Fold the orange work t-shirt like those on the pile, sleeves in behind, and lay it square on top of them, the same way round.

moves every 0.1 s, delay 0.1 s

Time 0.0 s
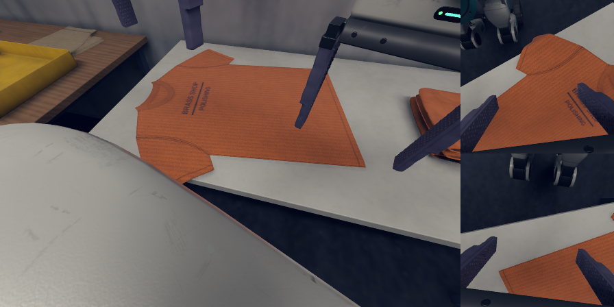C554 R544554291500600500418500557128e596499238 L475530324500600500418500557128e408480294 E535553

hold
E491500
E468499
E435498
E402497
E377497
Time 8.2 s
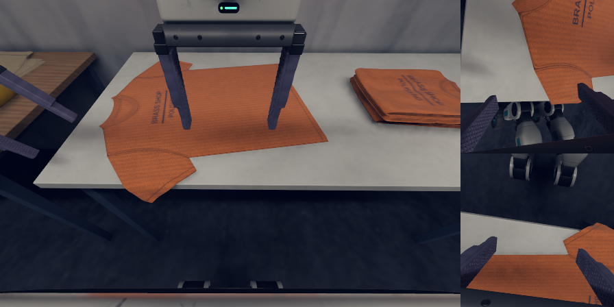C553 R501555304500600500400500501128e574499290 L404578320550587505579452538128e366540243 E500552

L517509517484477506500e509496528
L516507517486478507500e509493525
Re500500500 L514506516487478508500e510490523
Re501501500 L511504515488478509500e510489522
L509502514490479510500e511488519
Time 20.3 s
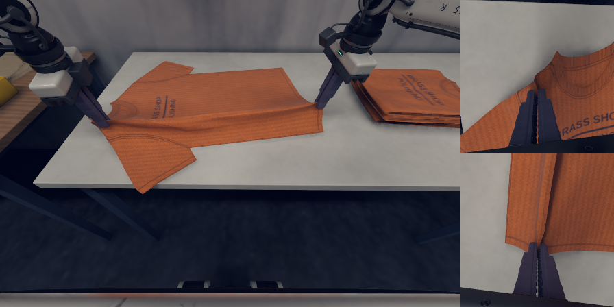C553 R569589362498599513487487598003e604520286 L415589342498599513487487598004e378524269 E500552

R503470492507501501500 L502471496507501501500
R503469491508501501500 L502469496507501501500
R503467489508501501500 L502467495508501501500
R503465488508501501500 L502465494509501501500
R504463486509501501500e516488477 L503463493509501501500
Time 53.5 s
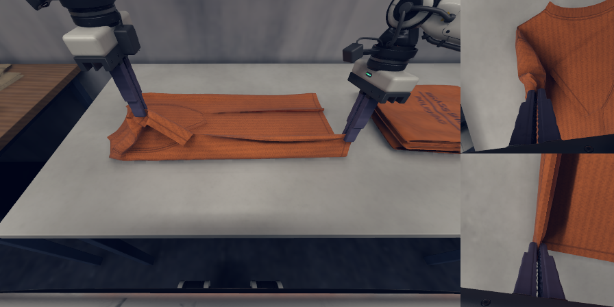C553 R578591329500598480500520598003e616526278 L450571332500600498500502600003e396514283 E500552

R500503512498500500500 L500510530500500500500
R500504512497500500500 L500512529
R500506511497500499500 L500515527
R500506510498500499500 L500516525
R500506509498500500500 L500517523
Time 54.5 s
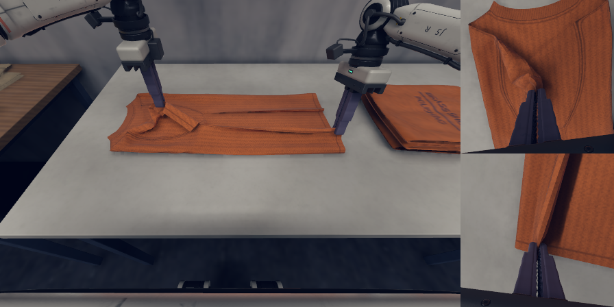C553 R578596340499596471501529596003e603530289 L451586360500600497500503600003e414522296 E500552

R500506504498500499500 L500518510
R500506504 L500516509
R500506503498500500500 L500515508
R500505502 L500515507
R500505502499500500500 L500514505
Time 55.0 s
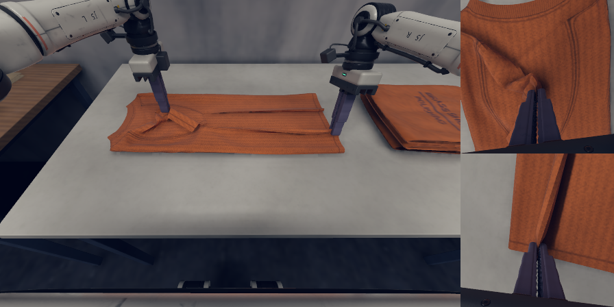C553 R578600343500595467501533595003e597532292 L451596365500600497500503600003e420528298 E500552

R500504502499500500500 L500511504
L500506502
hold
hold
hold
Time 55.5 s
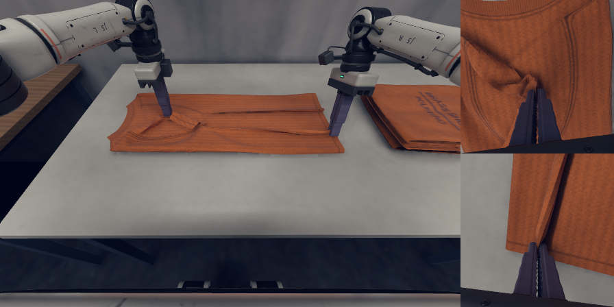C553 R578601343499594466501534594003e595533293 L451600367500600497500503600004e422530299 E500552

R500500503501500500500 L500500501
R500500505502500500500 L500500502501500500500
R500499507503500500500 L500500501502500500500
R500500507504500500500 L500500501503500500500
R500500505504500500500 L500500501503500500500
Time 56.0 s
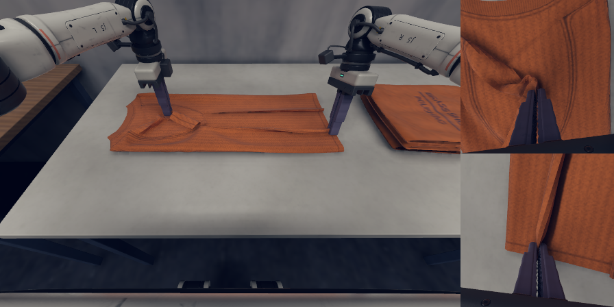C553 R578601345500595468501532595003e595533293 L451600367500600499500501600004e421530299 E500552

R500501504504500500510 L500500502503500500509
R500500504504500500500 L500500503503500500500
R500499505503500500520 L500499505503500500520
R500498505 L500499506
R500498504500500500531 L500499505501500500510
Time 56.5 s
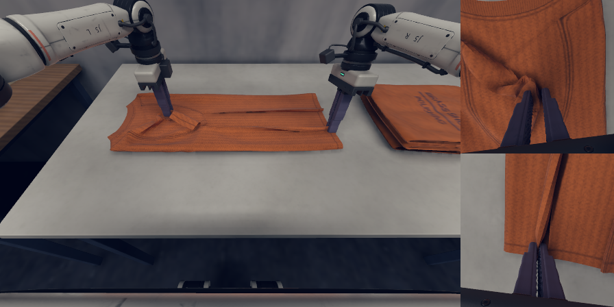C553 R578601348500597475501525597003e598532292 L451600369500600504500496600023e418530298 E500552

R500498504 L500500505
R500498504500499500510 L500499506500500500510
R500499504 L501499505
R500499504 L500499505
R500496503 L500498504
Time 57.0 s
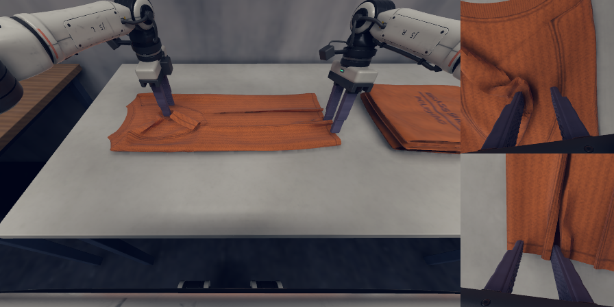C553 R578600350500597475500525597044e595532293 L451600371500600505500495600043e421530299 E500552

R500493502 L500495503
R500490501 L500491502
R500488500 L500487501
R500484500 L500483500
R500483500 L500482500
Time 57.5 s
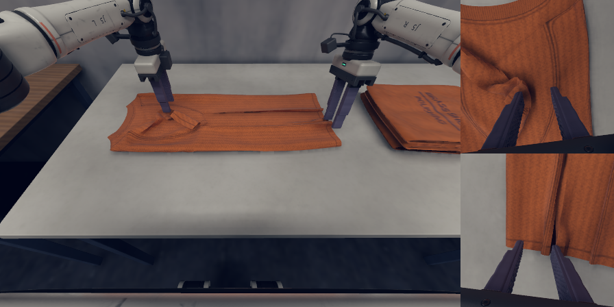C553 R578596351500597475500525597044e593530294 L451596373500600505500495600043e424529299 E500552

R500489500 L500489499
R500496500
hold
L500500501
hold
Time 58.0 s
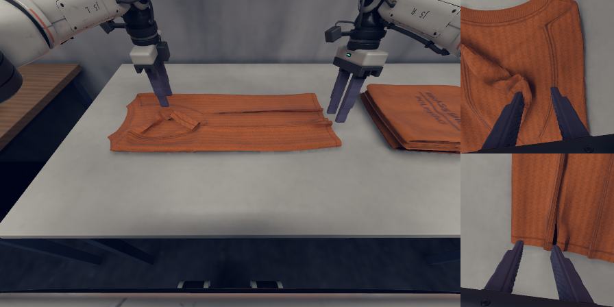C553 R578591351500597475500525597044e593528294 L451591373500600505500495600043e424526299 E500552

hold
L502501489500500500490
L504501479500500500480
L503502475
L503503476499500500470
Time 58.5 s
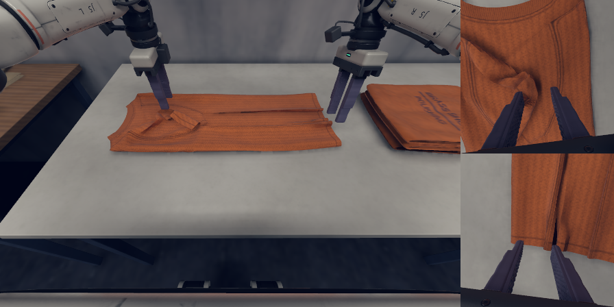C553 R578591351500597475500525597044e593528294 L451591368500600505500495600043e418525297 E500552

L503504478
L504505480499500499486
L504507481
L503508482
L503510484
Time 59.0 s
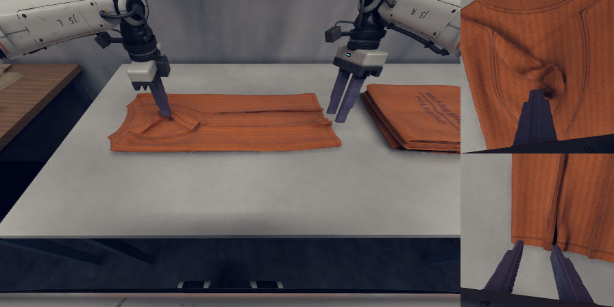C553 R578591351500597475500525597044e593528294 L453594357500600505500495600000e408525293 E500552

L502512486e492501496
L501512491e496500498
L500509497
L500509499
L500509499
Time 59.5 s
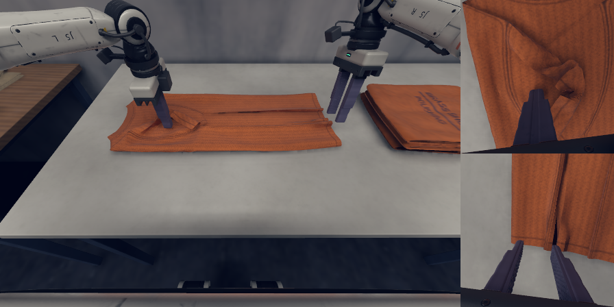C553 R578591351500597475500525597044e593528294 L454599351500600505500495600000e404526292 E500552

L500509500
L500508500
hold
L500502500
hold
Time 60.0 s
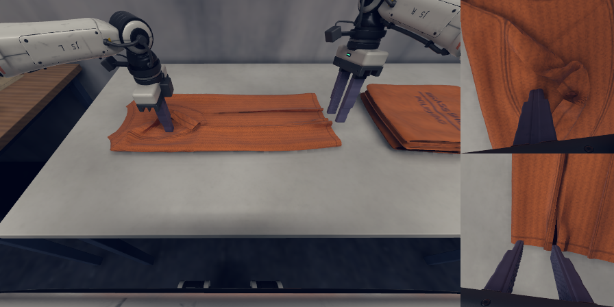C553 R578591351500597475500525597044e593528294 L454603351500600504500496600000e404527292 E500552

hold
hold
L500502500500500500510
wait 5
L500502500500500500512
L500502502
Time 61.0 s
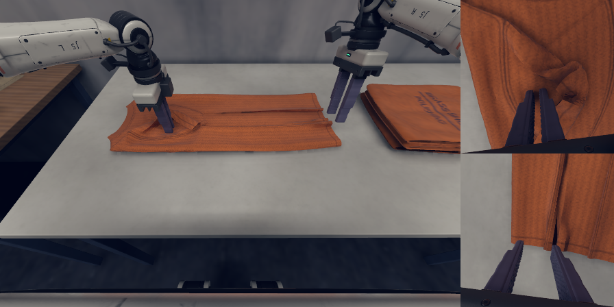C553 R578591351500597475500525597044e593528294 L454603351500600505500495600009e404527292 E500552

L500502504499500501511
L500502505
L500502505500500500511
L500502506
L500502506500500500511
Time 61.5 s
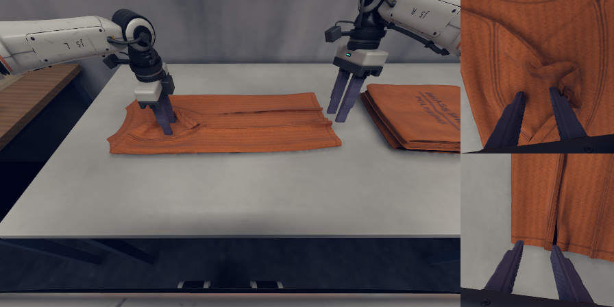C553 R578591351500597475500525597044e593528294 L454603353500600505500495600041e406528293 E500552

L500502507
L500502506500500500511
L500502506
L500502506500500500510
L500502507
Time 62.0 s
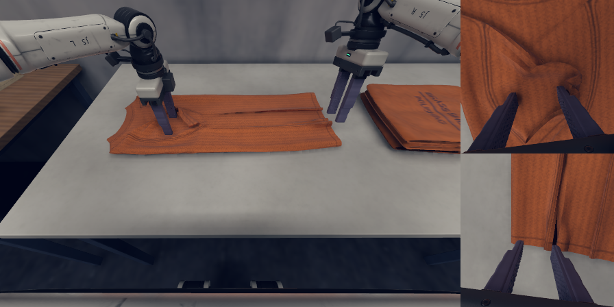C553 R578591351500597475500525597044e593528294 L454603356500600504500496600063e409528294 E500552

L500502506501500500511
L500502506
L500502506500500500511
L500502507
L500502506500500500510
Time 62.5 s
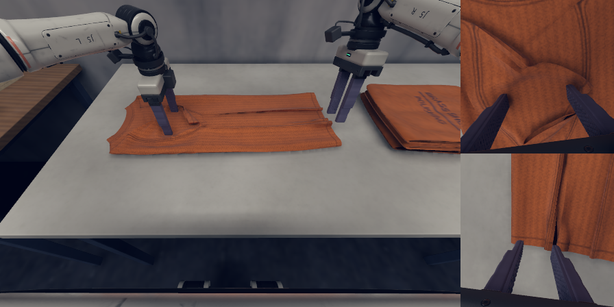C553 R578591351500597475500525597044e593528294 L454602360500600504500496600094e411529296 E500552

L500502507
L500502506501500501511
L500501507
L500502506501501500511
L500502507
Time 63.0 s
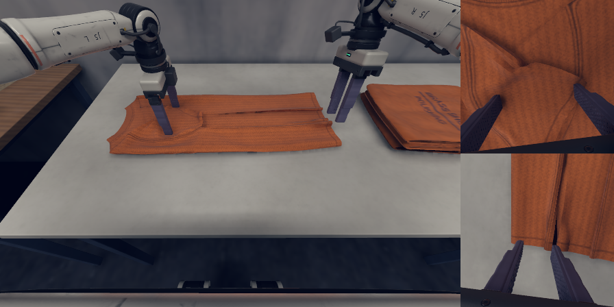C553 R578591351500597475500525597044e593528294 L454602363500600504500496600115e415529297 E500552

L500502506
L500502507501500500497
L500501507
L500502505501500500509
hold
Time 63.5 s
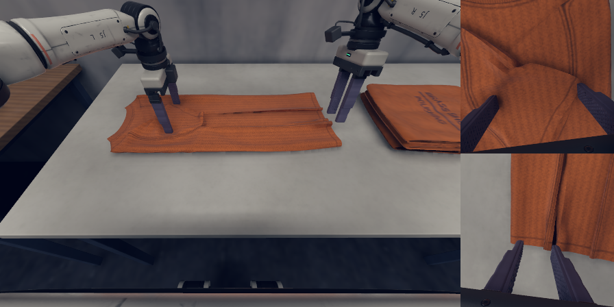C553 R578591351500597475500525597044e593528294 L454602366500600504501496600124e418530298 E500552

hold
hold
hold
hold
hold
R500498500 L500499501
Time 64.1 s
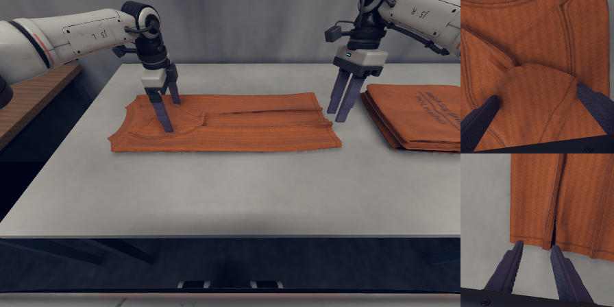C553 R578591351500597475500525597044e593528294 L454602366500600504501496600125e418530298 E500552

R500492500e501491499 L500493501e499492500
R500484500e501482499 L500485501e499483500
R500477500e500477500 L500477500e499477500
R500474500e500476500 L500474499e499475500
R500473500e500475500 L500473500e500475500
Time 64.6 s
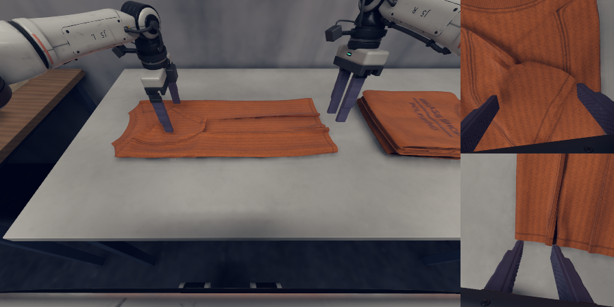C553 R578590351500597475500525597044e593527294 L454602367500600504500496600125e418530298 E500552

R500476500e500476500 L500476500e501477500
R500479500e500478500 L500478500e501479500
R500483500e500481500 L500483500e501481500
R500490500e501486500 L500489500e501486501
hold
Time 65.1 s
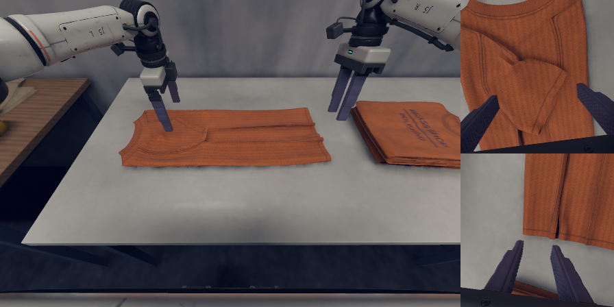C553 R578589351500597475500525597044e593527294 L454601366500600505500495600125e418530298 E500552

hold
hold
hold
hold
R495500500501497500500 L499500501500501500500
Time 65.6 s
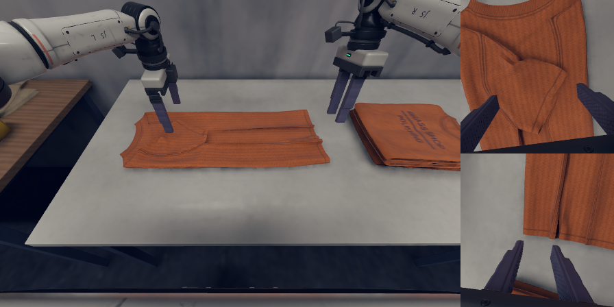C553 R578591351500597475500525597044e593527294 L454603366500600505501495600125e418530298 E500552

R489501500502494500500 L497500502500502501496
R486501500502492501500 L497500502500502501500
R485501500501491501500 L496500502500502501500
R484502499502490501500 L496500502500503502500
R482502499502490501500 L495500502500504502493
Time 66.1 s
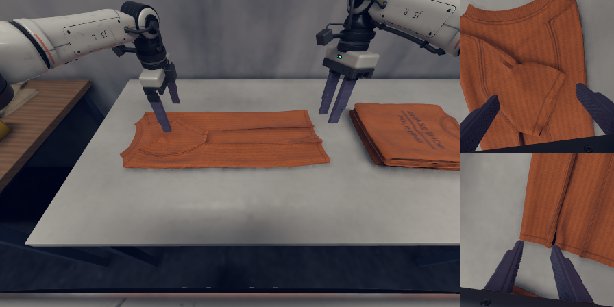C553 R572591351502598478487522597044e593527294 L453603367499600504504496600121e418530298 E500552

R481501499502489501500 L496499503500504502500
R479502500502488501500 L495500503500503501500
R478502500503487502500 L495500503501504502500
R477502499503487502500 L494500503501504502493
R476502499503486501500 L494499504500504502500
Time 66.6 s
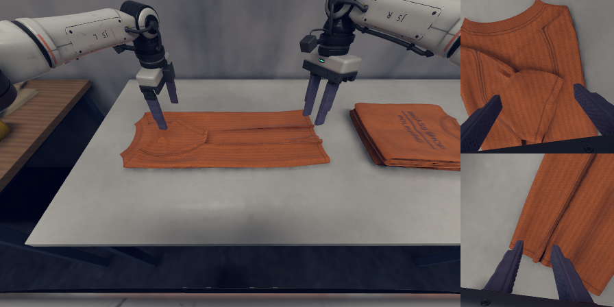C553 R561592350504599484465517592044e592527294 L450603369496600505512495599109e419530298 E500552

R475503499503485501500 L494500504500505502496
R474503500503485502500 L494500503500505502500
R473502500503484502500 L493500503500505502496
R472502499503483502500 L493500504500505502500
R471503499504483502500 L493500504500505502495
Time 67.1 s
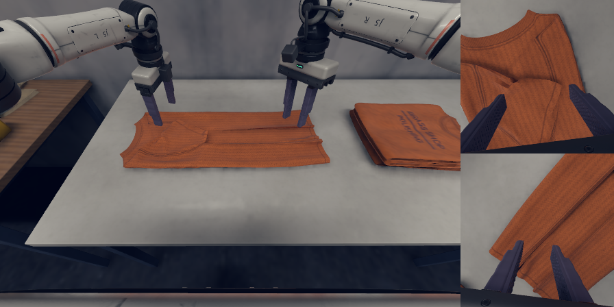C553 R547594350506599491440511579044e588527296 L447602371493600506521496598101e420530299 E500552

R470503499504483502500 L493500504501505503500
R470503499504482502500 L493500504501506503496
R469503499504482502500 L492499505500506503500
R469503500504482502500 L492499505500505502495
R469503499503482501500 L493500504500505502500
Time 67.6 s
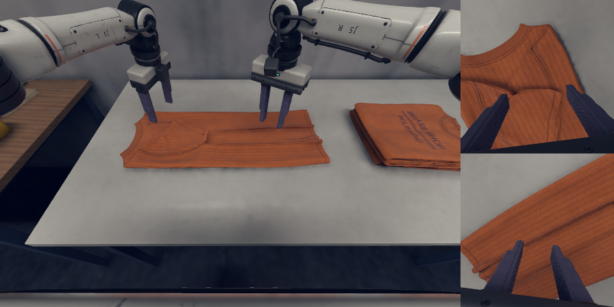C553 R530595350504600500417503555044e583527297 L443602373488599507531497595087e422530299 E500552

R469503499504482501500 L492500504500506503495
R468503499504482502500 L492500504500506503500
R469503499504481502500 L492500504501506503496
R469503500504481502500 L492500505501506502500
R468503500504482502500 L492500505500506502495
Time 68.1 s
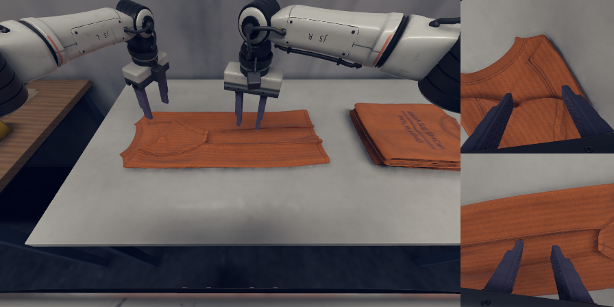C553 R515597349501600507404499526044e575529299 L439602375485598509541498591078e422531299 E500552

R469503500504482502500 L493500504500505502500
R470503499504482502500 L493500504500505503496
R471503499504483502500 L492499504501505503500
R471503499503483502503 L493500504501506502496
R472502500503483502500 L493500504500505502500
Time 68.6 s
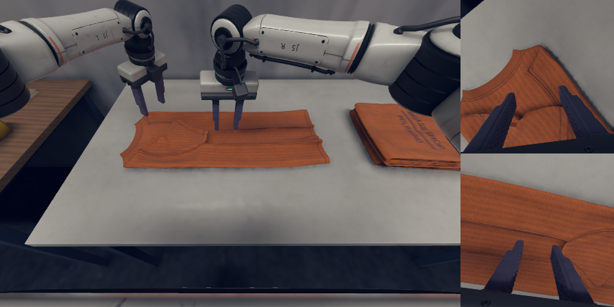C553 R497599349493599514401495489044e566530301 L434602378481598511551500586065e423531299 E500552

R473502500504484502500 L493500504500505502500
R474503499504485502500 L494500504500505502500
R474503499503485501500 L493499503500505502493
R475502500503485501500 L494500503500504502500
R476502500503486502500 L494500504501504502500
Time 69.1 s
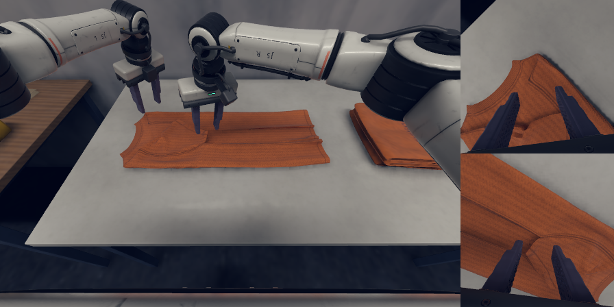C553 R484600349487598516408494462047e558532301 L431602380479597513558502581058e423531299 E500552

R478502499503487502500 L495500504501504502500
R479502499503488501500 L495499503500504502494
R480502500503489501500 L495499502500504502500
R482502500503489502500 L496500502500503502500
R484501500502490501500 L496500503500503501500
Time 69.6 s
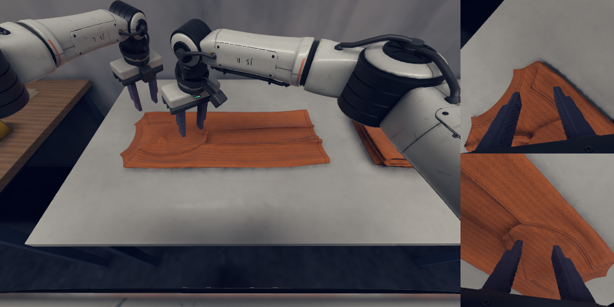C553 R471601349480596517421494439047e550535300 L428602381476596515565504576052e422531299 E500552

R485501499502491501500 L497500502500503501496
R485501500502492501500 L496500502500503501500
R488501500502493501500 L497500502500502501500
R493501500
L499500500
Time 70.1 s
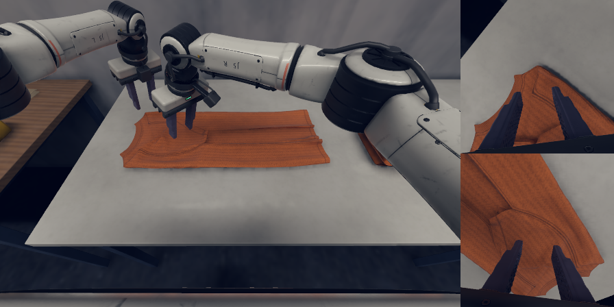C553 R463602348476595517431495428047e545536299 L426602382475596516568505573048e423531299 E500552

hold
hold
hold
B500500494
B500500484
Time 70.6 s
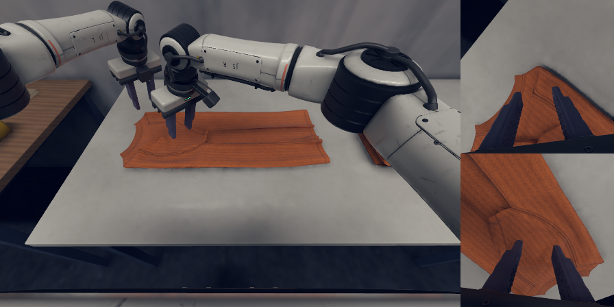C553 R463602348475595517431495428047e545536299 L426602382475596516568505573048e422531299 E500552

B501500473
L502500501 B502500463
R501500500 L502500501 B503500453
B504500443
L501500500 B504500436
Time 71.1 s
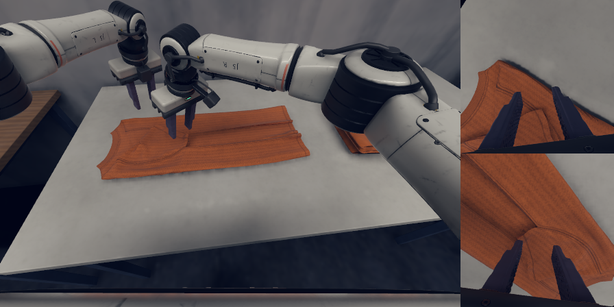C553 R463602348475595517431495428047e543536300 L426602383476596516568505573048e421531297 E500552

R501500501 B504500430
L501500500 B505499426
R501500500 B505499423
B505500422
L500500500501501500500 B505500422
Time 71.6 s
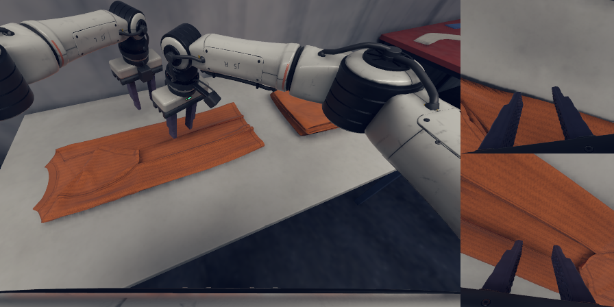C553 R463602349475595517431495428047e542536300 L427602383475596516568505573048e421532297 E500552

B505500424
B504499427
L500499500500500500500 B504499432
L500499500 B504500439
B503500448
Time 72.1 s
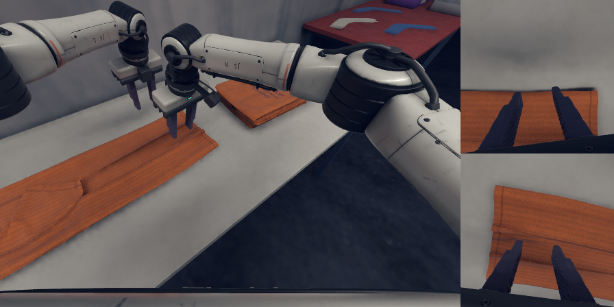C553 R463602349475595517431495428047e543536300 L427602383475595517568505573048e420531297 E500552

R499500500 L498501500 B502500457
R499500499 B502500467
B502500477
R498500500 L499500500 B501500488
L498500499
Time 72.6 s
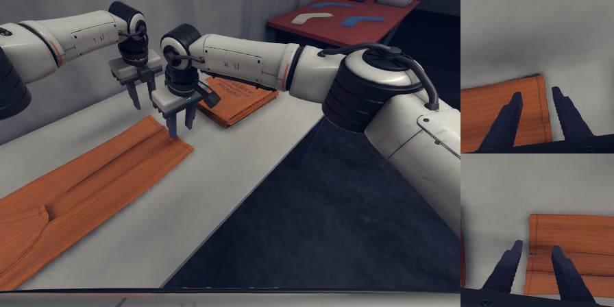C553 R463602348475595517431495428047e545536299 L426602383475595517568505573048e422531299 E500552

hold
hold
hold
R500500500
hold
hold
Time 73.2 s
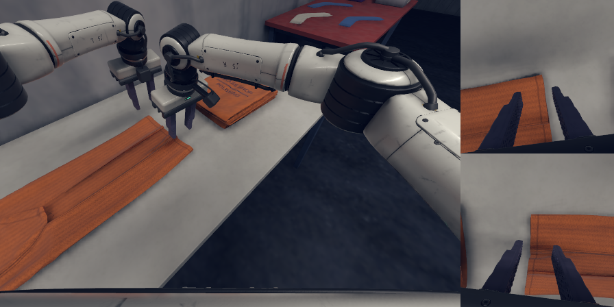C553 R463602348475595517431495428047e545536299 L426602382475595517568505573048e422531299 E500552

R500501500 L500501500
R500505500 L499505500
R499510500 L499510500
R498514501 L498514500
R498516501 L498516500
R498517501 L497518499
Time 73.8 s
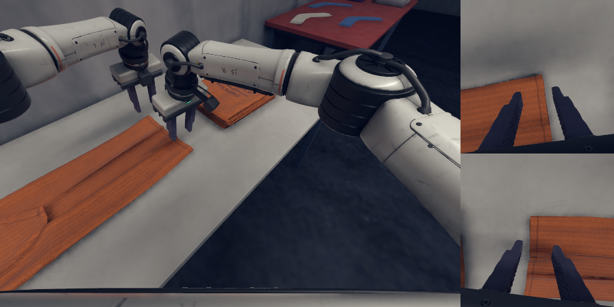C553 R463606349476595517431495428047e544538299 L426606382475595517568505573048e422533299 E500552

R499518501 L498518500
R499518501500499500500 L498518500
R499517500 L499517500
R499516500 L499516500
R499514500 L500514500
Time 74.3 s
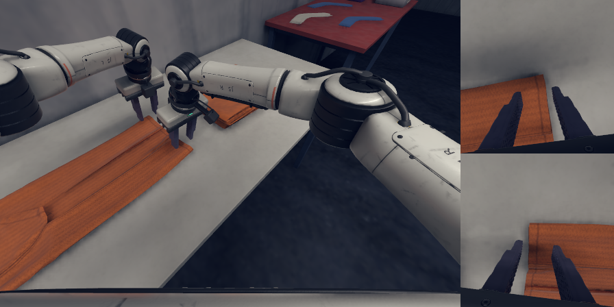C553 R462614349475595517432495427047e542543298 L424615382475596517568505573048e422538299 E500552

R500513500 L500512500
R500511500 L500511500
R500509500 L500510500
R500508500 L500507500
R501506500 L500505500
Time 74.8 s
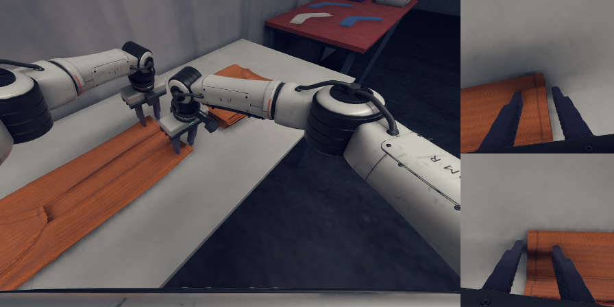C553 R462622349475595517432495427047e541547298 L424622382475596517568505573048e423542300 E500552

R501504500 L500504500
hold
hold
L500503500
R500503500500500500495 L500503500500500500494
hold
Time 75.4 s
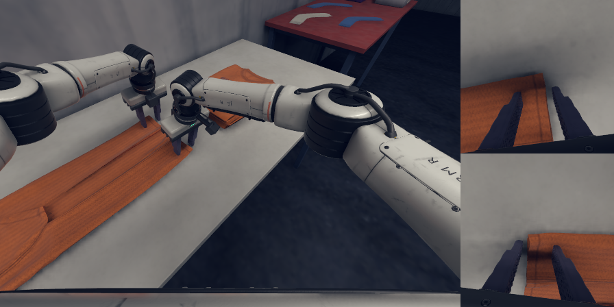C553 R461623349475595517432495427047e541548298 L424623382475595517568505573048e424543300 E500552

R501503500500500500490 L500503500499500500489
hold
R501503501499500500487 L501503501500500500492
L501503501500500501500
R501503501499500499492 L501503501499500501495
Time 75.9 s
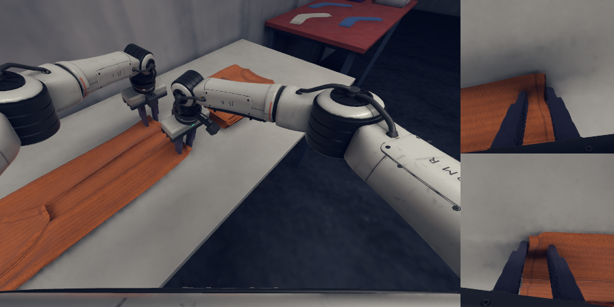C553 R461623349474595516432494427032e542548298 L424623382475595516568506573030e425543300 E500552

hold
R501503501500500500495 L501503500500500500494
L501503500500500500500
R501503501499500500494 L501503501499500500493
R501503501
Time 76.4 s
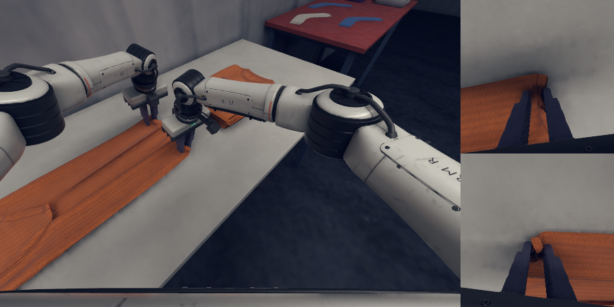C553 R461623349473595515432493427020e542548298 L424623383473595515568507573020e427543300 E500552

R501503501499500500494 L501504500499500500495
hold
R502503501500501500497 L501504500499500500497
hold
R502504501499500500500
